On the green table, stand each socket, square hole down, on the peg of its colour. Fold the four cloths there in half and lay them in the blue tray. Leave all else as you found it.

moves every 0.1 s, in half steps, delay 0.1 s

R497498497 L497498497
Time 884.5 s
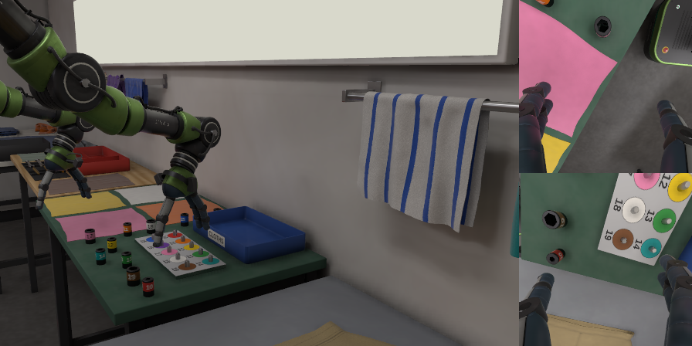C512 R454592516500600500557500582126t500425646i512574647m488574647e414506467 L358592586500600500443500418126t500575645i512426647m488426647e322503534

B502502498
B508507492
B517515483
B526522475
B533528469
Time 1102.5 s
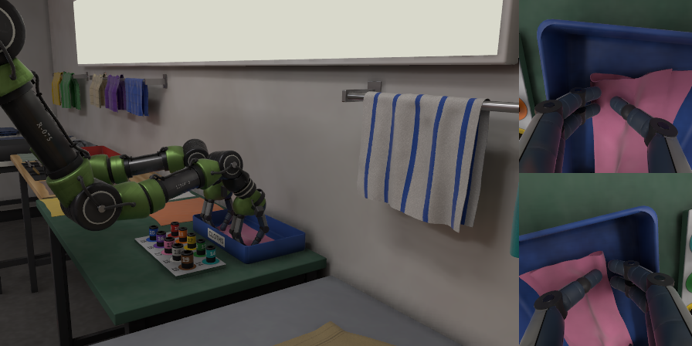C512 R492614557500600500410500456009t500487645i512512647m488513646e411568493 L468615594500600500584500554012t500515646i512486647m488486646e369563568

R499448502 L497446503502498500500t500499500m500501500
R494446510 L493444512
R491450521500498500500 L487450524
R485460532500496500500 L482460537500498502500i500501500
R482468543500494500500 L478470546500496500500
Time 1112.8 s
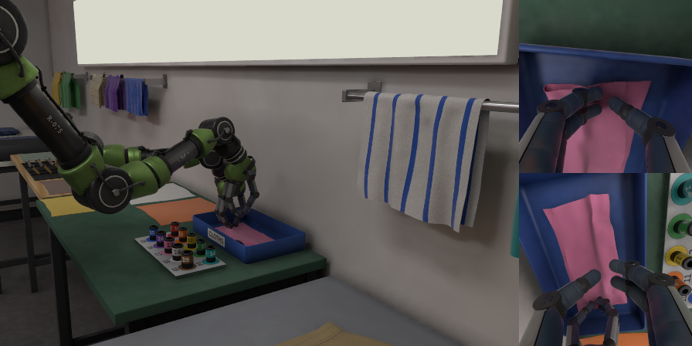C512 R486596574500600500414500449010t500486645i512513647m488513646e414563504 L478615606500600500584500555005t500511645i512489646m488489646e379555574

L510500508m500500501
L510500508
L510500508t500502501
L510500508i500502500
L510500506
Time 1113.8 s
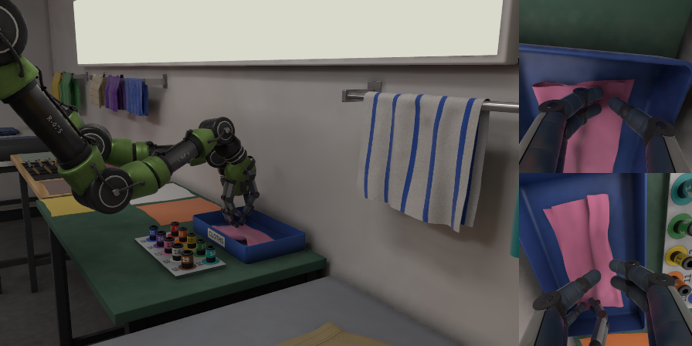C512 R486596574500600500414500449010t500486645i512513647m488513646e414563504 L482615609500600500584500555006t500512645i512490646m488489647e384550576

hold
Rt500491500i500509500m500509500 L498494499t500511500i500491500m500491499
Rt500483500i500517500m500517500 L498486499t500521500i500480500m500480499
R498500499500498500500t500477500i500523500m500524500 L498472499t500532499i500475500m500476500
R498500499t500478500i500522500m500523500 L498460499t500525499i500474500m500476500
R498502499m500515500 L496448499t500513500i500483500
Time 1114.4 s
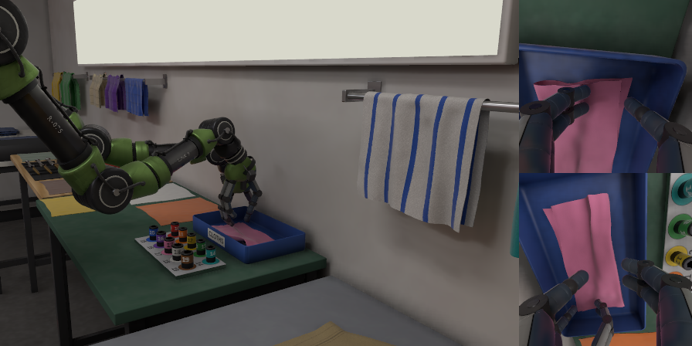C512 R486596574500600500414500449041t500470646i512528647m488528647e413563504 L482613609500600500584500555042t500532646i512473647m488472647e383550576

L492442500t500503500i500491500
R498502499 L476446504
R498502499500498500500i500502500 L461458507500498502500
R498504499 L447472509
L441480510500498500500
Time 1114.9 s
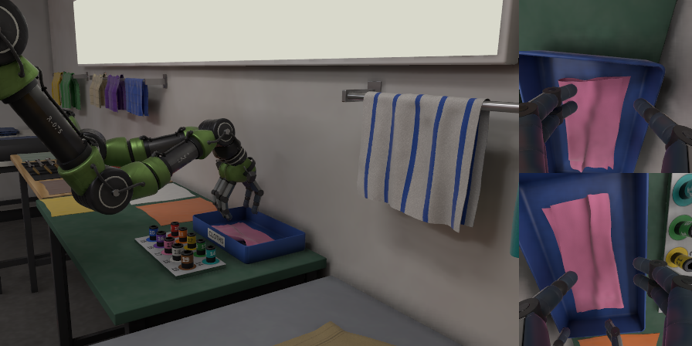C512 R486597574500600500414500448069t500456645i512542647m488543647e413563504 L479602609500600500584500555070t500544645i512457647m488457646e380553576

R498502499500498500500 L437486511500498500500
R498502499 L437488513500496500500
R498502499 L443490512
R498502499 L451492510
L463494507500498502500
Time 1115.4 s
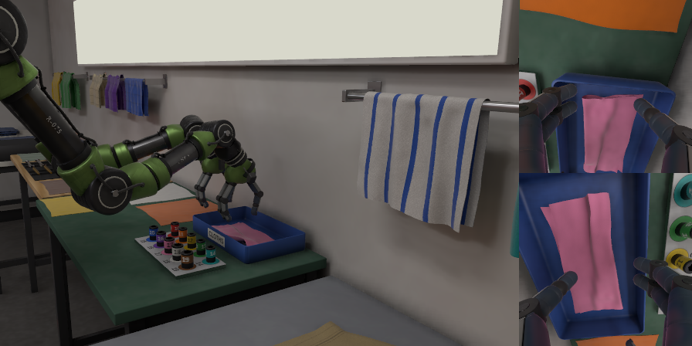C512 R486598574500600500415500447070t500456645i512543647m488543647e413563503 L464599612501600500582499557070t500544645i512457647m488457646e370561575

L474494504
R498500499
hold
hold
hold
hold
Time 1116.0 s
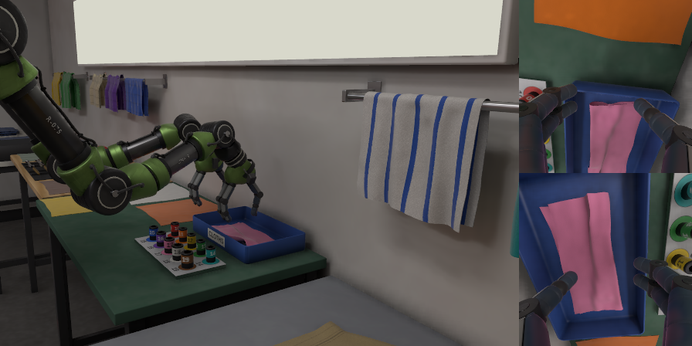C512 R486598574500600500415500447070t500456645i512543647m488543647e413563503 L460598613500600500582500557070t500544645i512457647m488457646e366564575

B500506500
B500516500
R496498501500498500500 B500528500
B500539500
B500548501
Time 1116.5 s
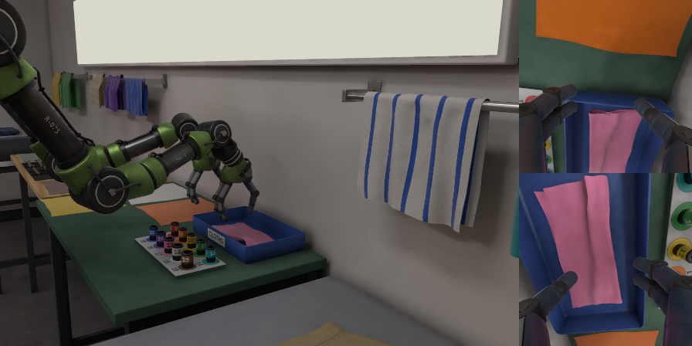C512 R481598580499600500415500447070t500456645i512543647m488543647e410563509 L456598619499600501582500557070t500544645i512457647m488457646e363564580

B500555501
R498498500 B500561500
B500564500
B500564501
B500563501
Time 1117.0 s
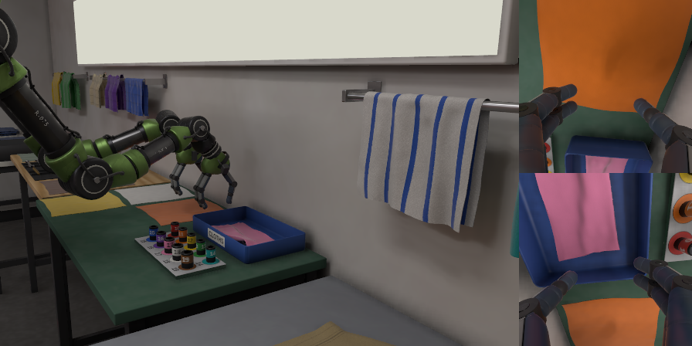C512 R466598605500600500416500446070t500456645i512543647m488543647e393563534 L440598644500600500582500557070t500544645i512457647m488457646e346563606

B500560500
B499554500
B499546501
L501498494500500500500 B500538501
B500527500
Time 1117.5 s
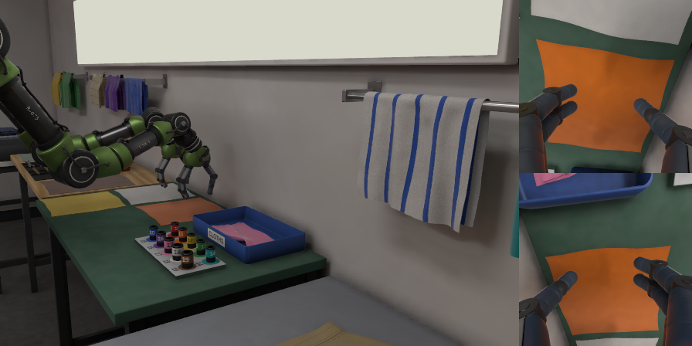C512 R448598632500600500416500446070t500456645i512543647m488543647e376563560 L423598671500600500582500558070t500544645i512457647m488457646e329564632

B500516500
hold
hold
hold
hold
